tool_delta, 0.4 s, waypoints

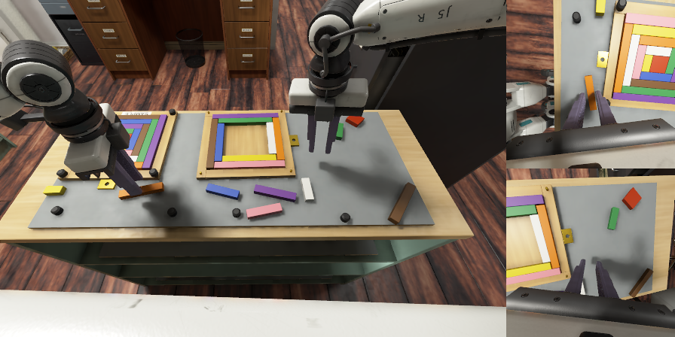R 158 388 337, 17 98 1, 95 -16 -26, 26. L -261 409 248, 0 100 0, -24 0 97, 26. Base. Head 2 55. Camera 461, 0 82 58, 100 0 0

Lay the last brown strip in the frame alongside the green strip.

R449646523512493534500 L500500500500500500500
